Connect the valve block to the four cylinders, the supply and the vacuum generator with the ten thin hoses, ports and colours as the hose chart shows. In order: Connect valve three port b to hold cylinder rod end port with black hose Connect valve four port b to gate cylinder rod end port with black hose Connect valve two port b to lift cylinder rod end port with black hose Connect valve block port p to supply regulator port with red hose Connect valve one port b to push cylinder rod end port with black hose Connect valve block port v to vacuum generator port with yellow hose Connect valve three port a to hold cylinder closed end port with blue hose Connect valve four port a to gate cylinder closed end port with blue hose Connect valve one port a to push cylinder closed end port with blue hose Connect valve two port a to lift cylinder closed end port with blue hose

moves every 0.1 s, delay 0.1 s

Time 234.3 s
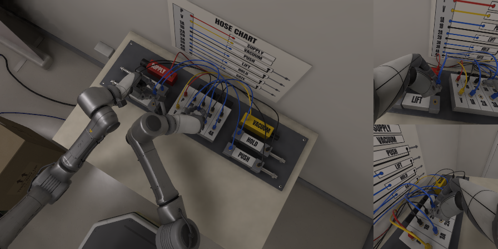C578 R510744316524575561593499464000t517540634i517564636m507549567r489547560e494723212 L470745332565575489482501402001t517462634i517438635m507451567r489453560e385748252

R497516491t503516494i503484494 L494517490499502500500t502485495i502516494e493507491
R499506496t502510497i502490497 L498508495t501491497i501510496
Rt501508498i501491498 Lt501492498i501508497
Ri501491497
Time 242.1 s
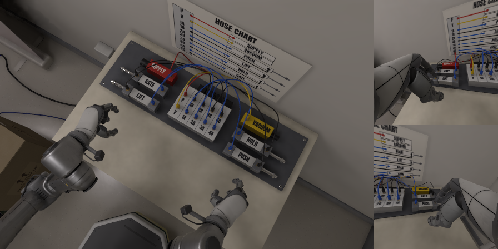C578 R530723250498591541588482545030t513519634i516583636m507547580r489544571e546730154 L443723302537591517501517402030t513481635i516417636m507453580r489457571e377752247

R498500500
hold
hold
hold
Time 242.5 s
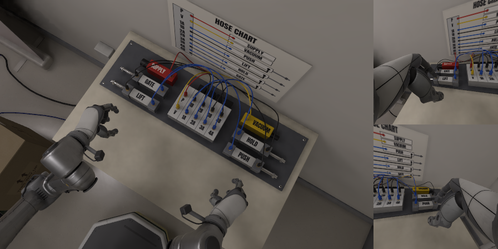C578 R530723250498591541588482544030t513519634i516583636m507547580r489544571e546730154 L443723302537591517501517402030t513481635i516417636m507453580r489457571e377752247

hold
hold
hold
hold
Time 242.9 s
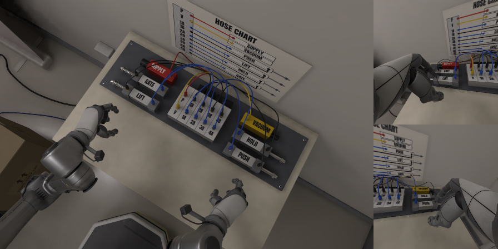C578 R530723250498591541588482544030t513519634i516583636m507547580r489544571e546730154 L443723302537591517501517402030t513481635i516417636m507453580r489457571e377752247

hold
hold
